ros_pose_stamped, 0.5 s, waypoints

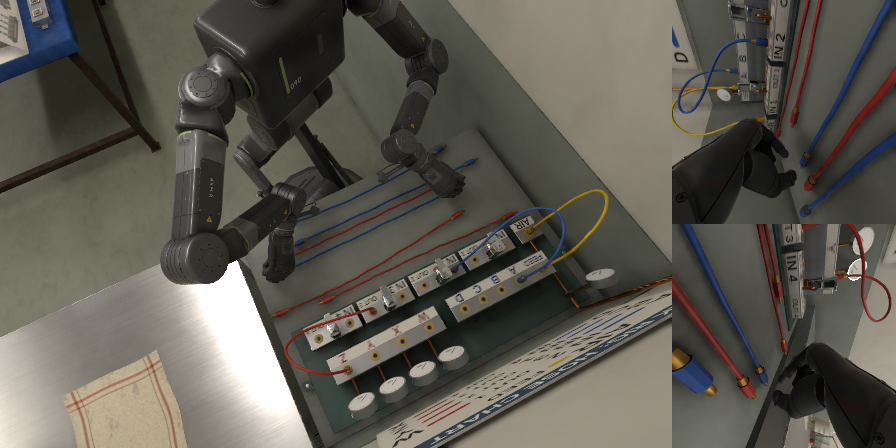R 228 -391 38, -29 -65 -70, 91 -40 0, 3, tips 15 34 124, 16 60 125, 7 43 74, -10 40 66, -21 39 60. L 456 126 45, 29 66 -70, -92 40 0, 10, tips 15 -29 124, 15 -64 126, 6 -43 74, -10 -40 66, -22 -39 60. Base. Camera 595 -443 1076, -29 24 -93, 76 65 -7
right_pose: {position: {x: 0.2282, y: -0.3909, z: 0.0376}, orientation: {x: 0.773, y: 0.503, z: -0.325, w: 0.212}}
right_gripper: {position: 0.0031}
right_thumb: {thumb_x: 0.0154, thumb_y: 0.0337, thumb_z: 0.1241}
right_index: {index_x: 0.0161, index_y: 0.0602, index_z: 0.1253}
right_middle: {middle_x: 0.0065, middle_y: 0.0434, middle_z: 0.0744}
right_ring: {ring_x: -0.0098, ring_y: 0.0402, ring_z: 0.0663}
right_little: {little_x: -0.0212, little_y: 0.0393, little_z: 0.0597}
left_pose: {position: {x: 0.4563, y: 0.1259, z: 0.0449}, orientation: {x: -0.506, y: 0.770, z: 0.213, w: 0.325}}
left_gripper: {position: 0.0101}
left_thumb: {thumb_x: 0.0148, thumb_y: -0.0287, thumb_z: 0.1243}
left_index: {index_x: 0.0150, index_y: -0.0644, index_z: 0.1256}
left_middle: {middle_x: 0.0064, middle_y: -0.0433, middle_z: 0.0745}
left_ring: {ring_x: -0.0102, ring_y: -0.0404, ring_z: 0.0661}
left_little: {little_x: -0.0216, little_y: -0.0390, little_z: 0.0598}
base: {forward: 0.0000, left: 0.0000, turn_left: 0.000}

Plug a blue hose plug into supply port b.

right_pose: {position: {x: 0.2222, y: -0.4028, z: 0.0155}, orientation: {x: 0.773, y: 0.503, z: -0.325, w: 0.212}}
right_gripper: {position: 0.0001}
right_thumb: {thumb_x: 0.0149, thumb_y: 0.0398, thumb_z: 0.1241}
right_index: {index_x: 0.0165, index_y: 0.0521, index_z: 0.1254}
right_middle: {middle_x: 0.0060, middle_y: 0.0433, middle_z: 0.0743}
right_ring: {ring_x: -0.0104, ring_y: 0.0402, ring_z: 0.0662}
right_little: {little_x: -0.0205, little_y: 0.0388, little_z: 0.0598}
left_pose: {position: {x: 0.4561, y: 0.1261, z: 0.0141}, orientation: {x: -0.506, y: 0.771, z: 0.213, w: 0.325}}
left_gripper: {position: 0.0105}
left_thumb: {thumb_x: 0.0146, thumb_y: -0.0290, thumb_z: 0.1239}
left_index: {index_x: 0.0144, index_y: -0.0649, index_z: 0.1251}
left_middle: {middle_x: 0.0063, middle_y: -0.0437, middle_z: 0.0743}
left_ring: {ring_x: -0.0103, ring_y: -0.0404, ring_z: 0.0664}
left_little: {little_x: -0.0212, little_y: -0.0389, little_z: 0.0600}
